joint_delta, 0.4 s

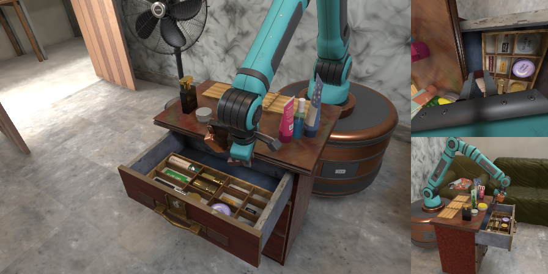R joints -13 30 96 -4 73 78, 779 156 630, -31 -14 -94, 84 43 -34, 20. Camera 1217 555 1152, -47 -65 -59, -77 63 -8

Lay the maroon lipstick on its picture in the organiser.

R506537530486445501496
